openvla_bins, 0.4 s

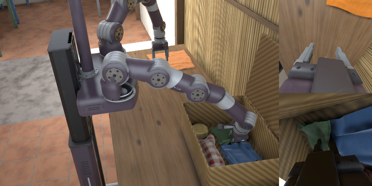R 451 216 1395, 2 46 89, 13 88 -46, 26. L 134 -214 1856, 7 84 54, 98 -15 10, 75. Base. Camera 1011, -8 -84 -54

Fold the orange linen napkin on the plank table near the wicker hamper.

128 127 122 121 129 128 79 128 128 128 128 128 128 202 128 128 128
